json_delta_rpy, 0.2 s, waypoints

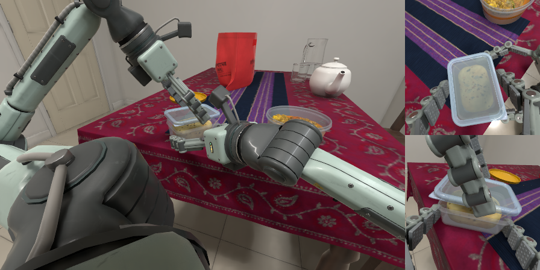R 252 430 18, -9 94 -34, 100 9 0, 106. L 253 453 70, 57 4 -82, 7 -100 0, 86. Camera 106 83 220, 37 80 -48, 91 -42 0

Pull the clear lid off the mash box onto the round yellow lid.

{"right": {"position": {"x": 0.0, "y": 0.3, "z": -0.3}, "rotation": {"roll": 0.0, "pitch": 0.3, "yaw": -0.8}, "grip": 0.88}, "left": {"position": {"x": 0.4, "y": 0.3, "z": 17.1}, "rotation": {"roll": 0.0, "pitch": 0.2, "yaw": 0.0}, "grip": 0.71}}
